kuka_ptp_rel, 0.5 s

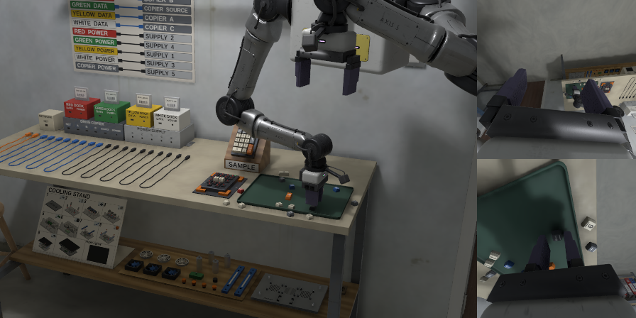R joints 2 27 -90 111 2 -85 -10, 54 -54 41, 0 0 -100, 98 18 0, 27. L joints 77 41 -58 102 85 -115 57, 523 225 538, 0 0 -100, 0 -100 0, 94. Torso joints 587. Base. Camera 1516 783 800, -74 -58 -35, -62 79 1

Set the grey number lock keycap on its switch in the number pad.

R: PTP_REL {A1 -0.20, A2 -0.66, A3 0.04, A4 -3.93, A5 -0.39, A6 3.39, A7 -0.10}
